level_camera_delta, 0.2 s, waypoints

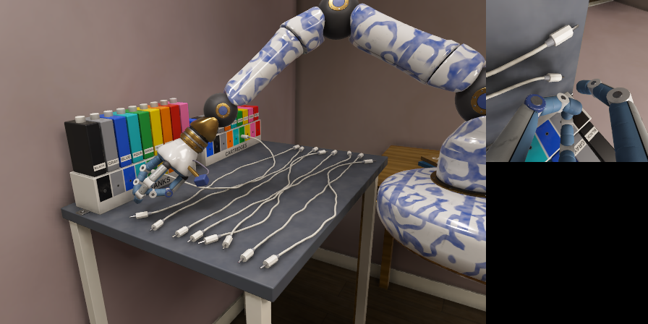R -226 303 712, -69 69 -24, -65 -73 -23, 23, tips 0 12 126, 20 12 147, -20 12 147. Base. Camera 352, -1 31 95, 100 4 0

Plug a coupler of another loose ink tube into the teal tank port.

R500530500499497500499t500500499i500500500m500500500 B500500500
